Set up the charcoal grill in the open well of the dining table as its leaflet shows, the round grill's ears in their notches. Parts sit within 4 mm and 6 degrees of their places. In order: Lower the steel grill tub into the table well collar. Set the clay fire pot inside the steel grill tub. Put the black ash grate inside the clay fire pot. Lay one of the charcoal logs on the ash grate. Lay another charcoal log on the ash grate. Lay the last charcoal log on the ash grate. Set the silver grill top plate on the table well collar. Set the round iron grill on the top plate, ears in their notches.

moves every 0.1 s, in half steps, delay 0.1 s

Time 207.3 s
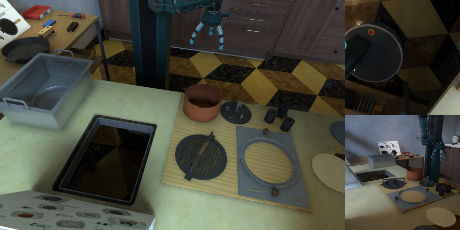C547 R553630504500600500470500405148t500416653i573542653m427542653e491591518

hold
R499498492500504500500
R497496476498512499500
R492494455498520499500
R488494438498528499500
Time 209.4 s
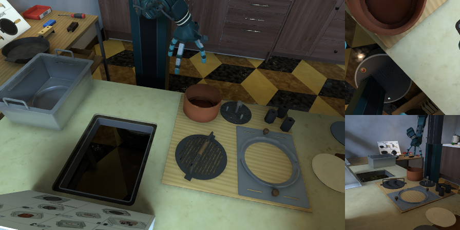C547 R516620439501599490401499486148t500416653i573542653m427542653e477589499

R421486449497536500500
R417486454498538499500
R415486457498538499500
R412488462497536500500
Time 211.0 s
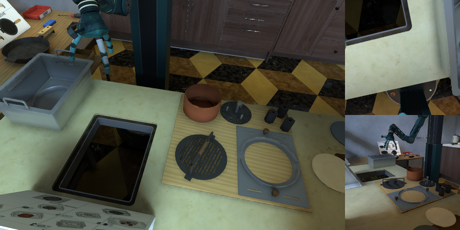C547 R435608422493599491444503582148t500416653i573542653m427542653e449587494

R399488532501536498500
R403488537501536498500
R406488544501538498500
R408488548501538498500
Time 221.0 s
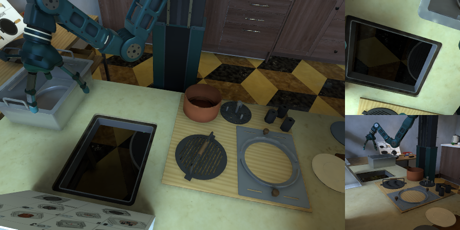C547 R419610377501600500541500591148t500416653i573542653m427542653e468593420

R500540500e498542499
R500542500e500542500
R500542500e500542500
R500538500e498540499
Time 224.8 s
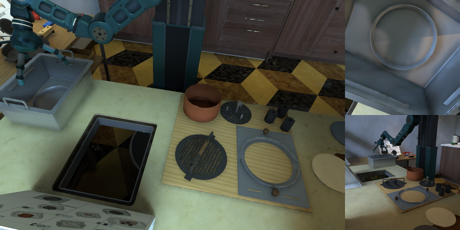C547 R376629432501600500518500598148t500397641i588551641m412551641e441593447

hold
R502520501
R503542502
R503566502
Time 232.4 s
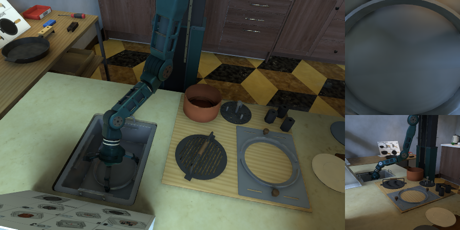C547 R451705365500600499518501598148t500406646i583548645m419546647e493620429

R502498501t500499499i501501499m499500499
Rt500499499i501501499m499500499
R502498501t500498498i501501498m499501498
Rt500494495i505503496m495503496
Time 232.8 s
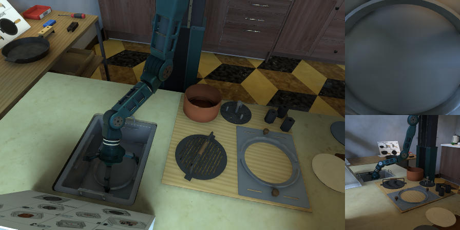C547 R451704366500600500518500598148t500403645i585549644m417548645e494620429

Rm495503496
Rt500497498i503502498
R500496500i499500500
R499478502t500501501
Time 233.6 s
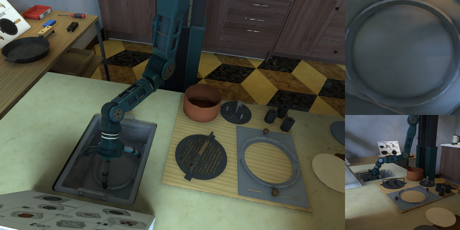C547 R451693366500600500518501598148t500399641i587550641m412551641e496621432

R500396500
R500396500
R500396500
R498402499
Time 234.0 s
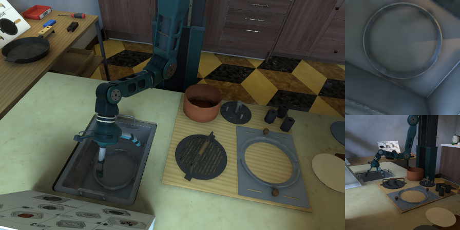C547 R451671366499600499518501598148t500399641i587550641m412551641e497622434

R498410499
R498430499
R500452500
R500476500
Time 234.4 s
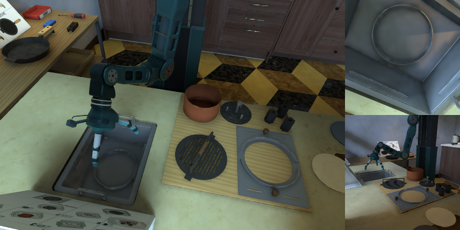C547 R451654366500600500518500598148t500399641i587550641m412551641e495621431

hold
hold
hold
R502500497500498500500 B500500499
B500500496
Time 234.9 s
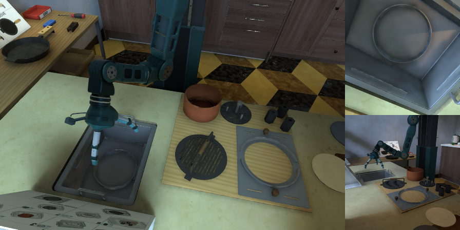C547 R451652366500600500518500598148t500399641i587550641m412551641e494621430

R505500496500498500500 B500500493
R508500496500498500500 B500500489
R511500495500498500500 B500500485
R512500494500496500500 B500500482
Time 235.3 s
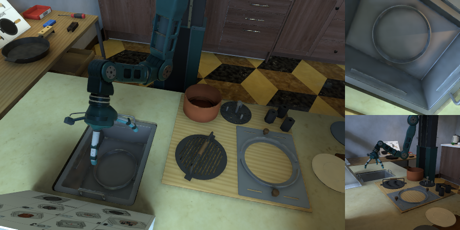C547 R450652366500600500519500598148t500399641i587550641m412551641e493620430

R516500492500494500500 B500500480
R521500488500494500500 B500500479
R525500486500494500500 B500500478
R526498484500492500500 B500500478
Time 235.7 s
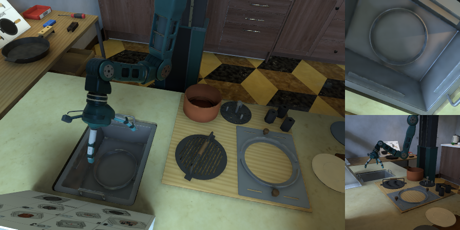C547 R448652368500600500521500598148t500399641i587550641m412551641e492621430

R526500484500492500500 B500500479
R526500484500492500500 B500500481
R526500484498492499500 B500500483
R526500484498494499500 B500500485
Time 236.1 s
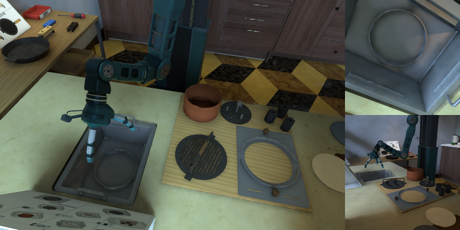C547 R448652368499600500521500598148t500399641i587550641m412551641e491621431

R522500486500494500500 B500500489
R518500488500494500500 B500500493
R514500490500496500500
R513500492501496498500
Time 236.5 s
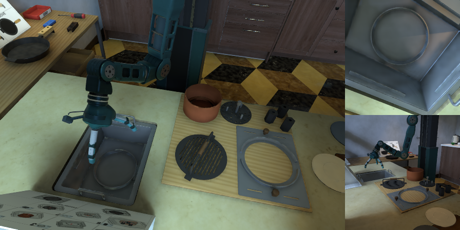C547 R449652367499600500519500598148t500399641i587550641m412551641e491621431

R511500495
R507500497
R504500498
hold
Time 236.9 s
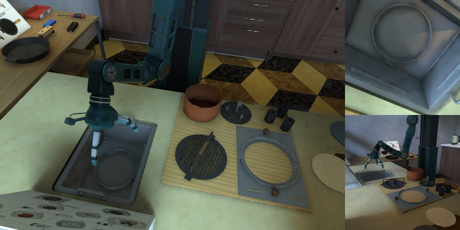C547 R451652366500600500518500598148t500399641i587550641m412551641e491621431

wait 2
R500498500
R500486500e500486500
R500470500e500470500
R500456500e498458499
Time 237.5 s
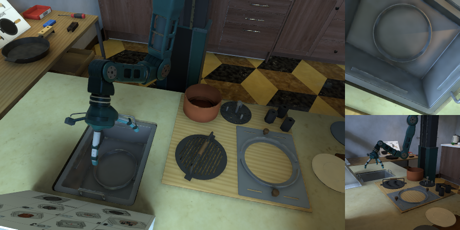C547 R452651366500600500518500598148t500399641i587550641m412551641e491620430

R500448500e498456496
R500450500e498456499
R500456500e500458500
R500460500e500458500
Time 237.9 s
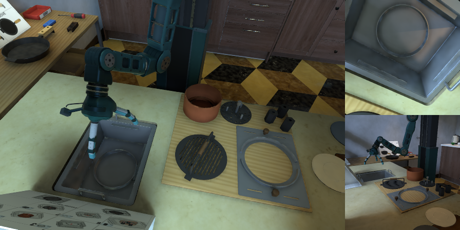C547 R451640366500600500518500598148t500399641i587550641m412551641e491611430

R500460500e502458501
R500470500e502458504
R500486500e502474504
hold
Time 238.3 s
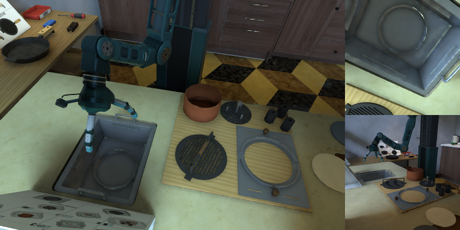C547 R451632365500600500518500598148t500399641i587550641m412551641e491602430

hold
R500498500
hold
R503498500
R520500497500494500500
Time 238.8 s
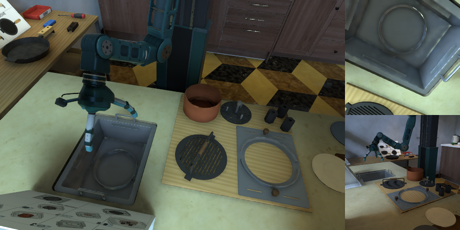C547 R451632366500600500518500598148t500399641i587550641m412551641e492601431

R542502493500488500500
R570506491500482500500
R593506490500476500500
R607508494500470500500
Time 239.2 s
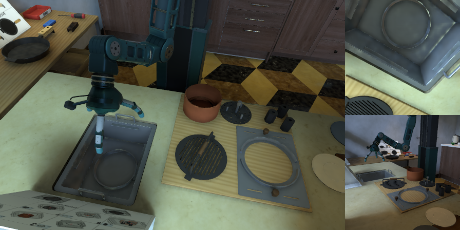C547 R460632364500600500510500599148t500399641i587550641m412551641e495601432

R610508499498468499500
R611508509498466499500
R611508517500466497500
R609508525501466498500
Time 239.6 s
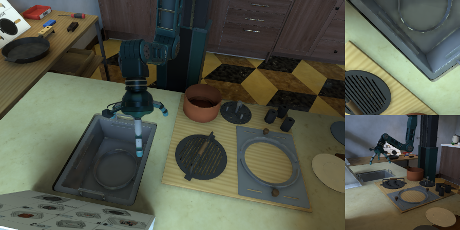C547 R483634364499600500487500599148t500399641i587550641m412551641e501603439

R608508534501466498500
R604508544500464497500
R601508551500464497500
R594508561500462497500
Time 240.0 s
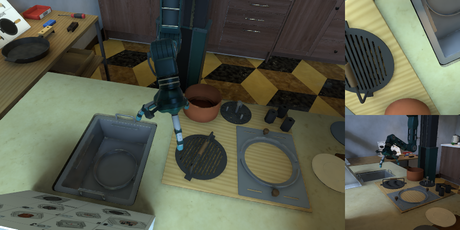C547 R506636371499600500462500592148t500399641i587550641m412551641e503603448

R588510569501462498500
R580510574501462498500
R572508578501462498500
R562508583501460498500
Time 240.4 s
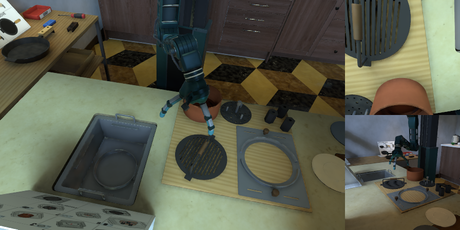C547 R525638385499600500437499578148t500399641i587550641m412551641e500602459

R553508588502460497500
R542508590502462497500
R531506588501462498500
R522506584501462498500
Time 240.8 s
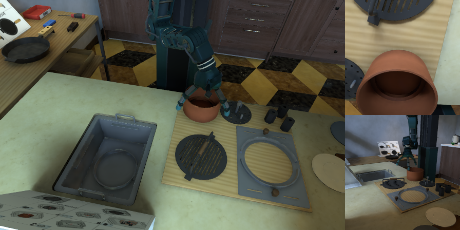C547 R537639403499600500418499557148t500399641i587550641m412551641e490599468

R514506578501464498500
R507506563501472498500
R505504545501482498500
R503502524501490498500
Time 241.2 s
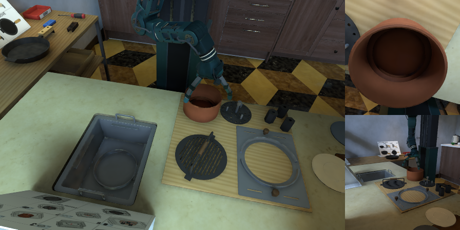C547 R540641420499600499406500534148t500399641i587550641m412551641e477595470

hold
hold
R500500500
R500502500t500502502i499499501m501499501
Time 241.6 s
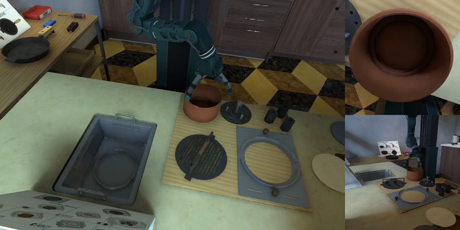C547 R541641423500600500405500530148t500399641i587550641m412551641e474594470

R500512500t500505504i497498503m504498503
R502526501t500505504
R502538501t500505503i496498503m503498503
R502542501t500504503i496498503m503498503
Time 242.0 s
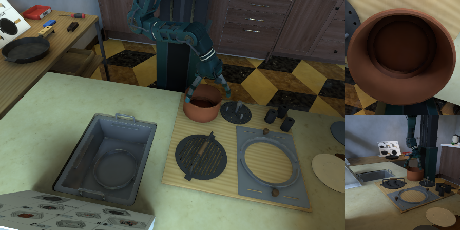C547 R541644423500600500405500530148t500403645i585549643m415549643e474594470

R502536501t500504502i496498503m503498503
R500528500t500503502i497498503m504498503
R500516500t500503502i497498503m504497503
Ri496498503m504497503
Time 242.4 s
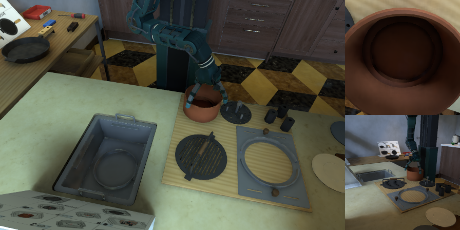C547 R541651423500600500405500530148t500408648i581547647m419547647e473594470

Rt500503502i495497503m504498503
Rt500503502i495497503m504498503
Rt500504502i499500500m504498503
Rt500504502m501500500
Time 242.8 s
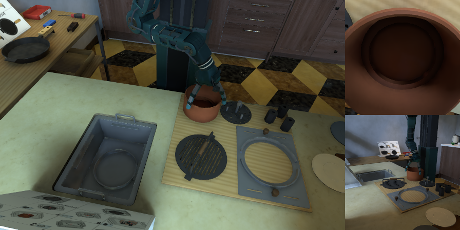C547 R541652423500600500405500530148t500411650i577545650m423545650e473594470

Rt500503501i494496503m507496503
Rt500515504i476486508m524486507
Rt500527505i460477508m540477507
Rt500532506i454474506m546474506
Rm544475505
Rm544475505
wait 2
R499486492
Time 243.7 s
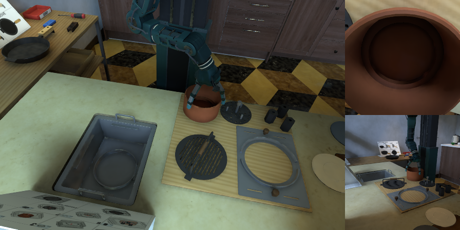C547 R541652423500600500405500530148t500415651i574543651m427542651e473594470

R498470482500502500500
R496450463500506500500
R490434451500508500500
R483428434500508500500
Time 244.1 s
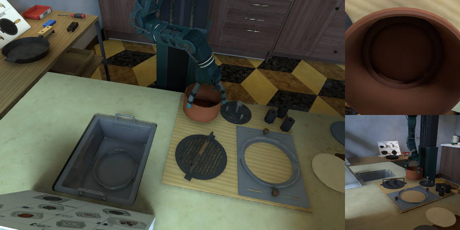C547 R540647419500600500405500532148t500414651i574543651m427542651e478595472

R474432423500510500500
R462450415500512500500
R450468411499512502500
R438484410499512502500
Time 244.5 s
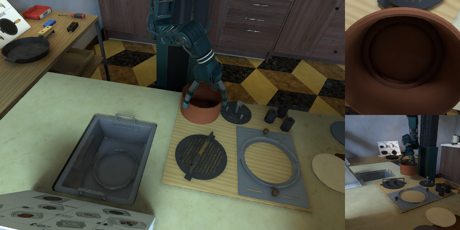C547 R535634404501600501408500539148t500414651i574543651m427542651e494600467

R432492416499512502500
R425498423499512502500i457474505
R419502428499510502500i457474505
R416508436500510500500i457474505
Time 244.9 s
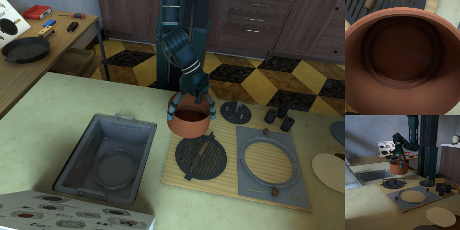C547 R521633385500600500411500546148t500414651i574543651m427542651e503602454

R412514441500510500500i457473505
R406518449499510502500i457473505m543474505
R403518457498510503500i457473505
R402518465499510502500i457473505
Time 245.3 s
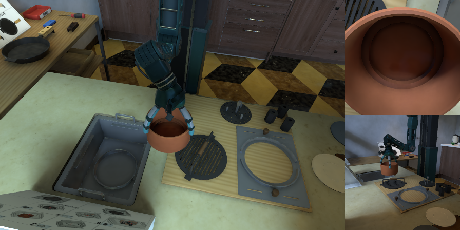C547 R501637373501600501415501553148t500414651i574543651m427542651e502603441

R400518471499510502500i457473505
R398518477500510503500i457473505
R397518484500508503500i457473505m543474505
R396518491499508502500i458473505m543474505
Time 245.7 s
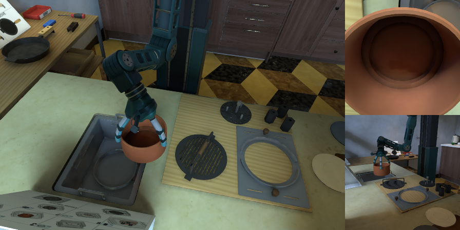C547 R480642366501600500419500559148t500414651i574543651m427542651e496601432

R398520499499508502500t500532505i458473505m543474505
R412520504499508502500i458473505m543474505
R428520505499506502500i458473505m543474505
R449520506502504501500i458473506m543474505
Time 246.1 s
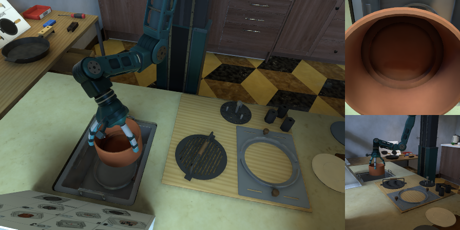C547 R458648365501600500422500563148t500415651i574543651m427542651e487599426

R468516504502504501500i458473505m543474505
R486508502i458472505m543474505
Ri458472505m543474505
Ri458472505m543474505
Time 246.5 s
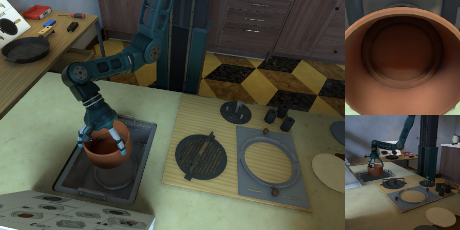C547 R450652366501600501424500565148t500415651i574543651m427542651e483598425

Ri458472505m543474505
Ri458472505m542474505
Ri458472505m542474505
R502506501i458472505m542474505
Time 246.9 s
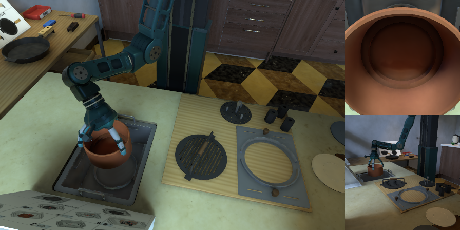C547 R450652366500600501424500565148t500415651i574543651m427542651e483598425

R502524501499500502500i458472505m542474505
R502550501i458472505m542474505
R500570500t501533506i458472505m542474505
R502582501498500499500i458472505m542474505
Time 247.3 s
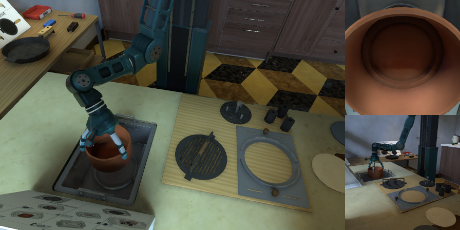C547 R451661366500600501424499565148t500415651i574543651m427542651e483598425

R500584500i459472505m542474505
R502574501i459472505m542474505
R500554500i459472505m542474505
R502538501i459472505m542474505
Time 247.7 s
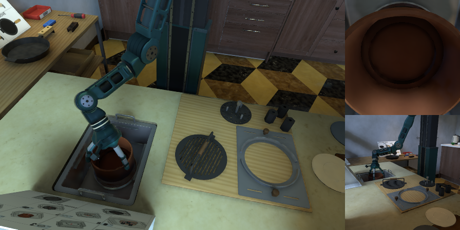C547 R451679366500600500424500565148t500415651i574543651m427542651e480596422

R500526500i459472505m542474505
R500522500i459471505m542474505
R498518499i459471505m542474505
R500514500t501533506i459471505m542474505
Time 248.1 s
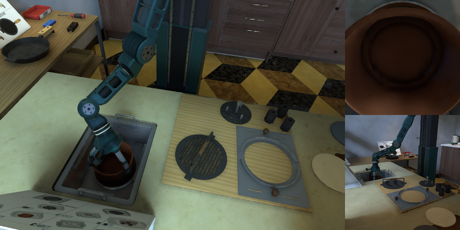C547 R451686366500600500424500565148t500415651i574543651m427542651e477594419

Rt501533506i459471505m542474505
Rt501533506i459471505m542474505
Rt501533506i459471505m542474505
Rt501533506i459471505m541474505
R500502503t500516504i480486506m521487506
R500500503t500501500i500500501m500500501
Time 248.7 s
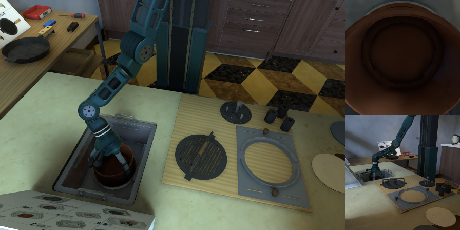C547 R451687366500600500424500565148t500415651i574543651m427542651e476593417

R500498503t500499500i501500500m499500500
Rt500499501i500500501m499500501
R502490501t500499500i500500501m499500500
R502478501t500499500i501500500
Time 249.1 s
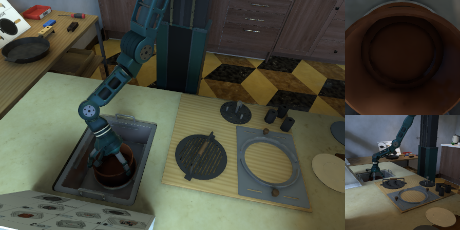C547 R451687366500600500424500565148t500412650i577544650m424544651e476593417

R502472501t500494496i504502497m495503496
R500474500t500490494i508505493m491505493
R500482500t500492495i507504494m493504494
Rt500497498i504502497
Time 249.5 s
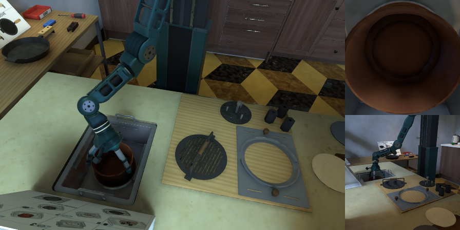C547 R451682366500600500424500565148t500406647i581547647m419546648e479595420

R500498500
hold
hold
R500480500t500509505i494497504m504498503
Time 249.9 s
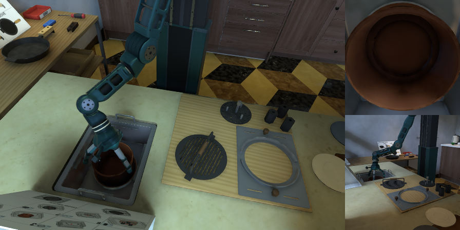C547 R451681366500600500424500565148t500402644i585549644m416549644e479596421

R502456501t500514508i489494507m509495507
R508436503500498500500t500513506i489494507m509495507
R519426504t500508503i490494504m510494505
R544436511500494500500t500504501i491495502m511494503
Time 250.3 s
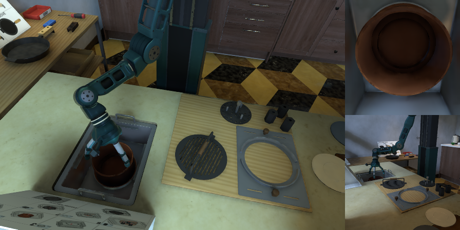C547 R452671366500600499424500565148t500416652i575543651m424544650e482597424

R571452518500490500500i491495501m509495501
R589464523503486500500t500503500i489494500m510494500
R599470526503486500500t500506500i489494500m510494500
R604474529501486498500t500510500i489494500m511494500
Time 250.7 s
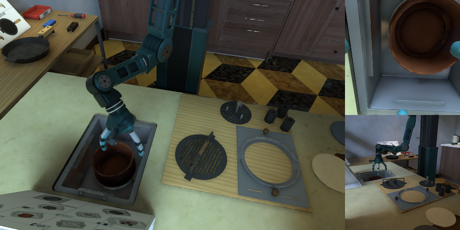C547 R467661370499600500419499559132t500421652i562536652m437536652e492601432

R605476532500486497500t500510500i489494500m511494500
R602476533500486497500t500509500i489494500m511494500
R601474534500486500500t500508500i489494500m511494500
R600474536500486500500t500508500i489494500m511494500
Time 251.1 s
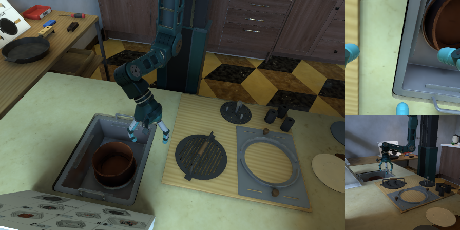C547 R489655377500600500413500550103t500434653i548528652m450529652e502603444

R601476537501486498500t500509500i489494500m511494500
R601478537500486497500t500510500i490494500m510494500
R600480539500486497500t500510500i490494500m510494500
R599484540501486498500t500509500i495497500m509495500
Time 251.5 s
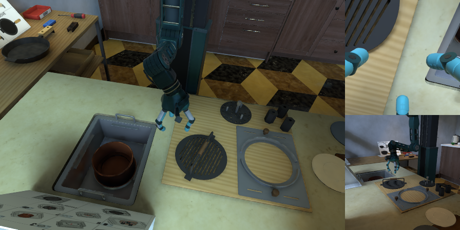C547 R511650385499600499409499541076t500445653i536521652m463521652e505602456

R599488543501486498500t500511500i496498500m504498500
R599492543500486497500t500512500i497498500m504498500
R600494546500484497500t500512500
R600492546500484497500t500503499i495497499m505497499
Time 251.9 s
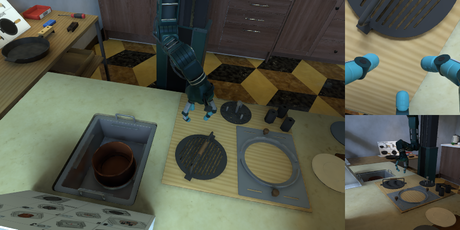C547 R532647394499600500405499530057t500460653i530517652m470517652e499601462

R599492547501486498500t500511496i484491494m516491494
R599492547501486498500t500502500i499500500m501500500
R600492549500486497500t500510498i492495497m508495497
R599492550500486497500t500499502i508505503m492505503
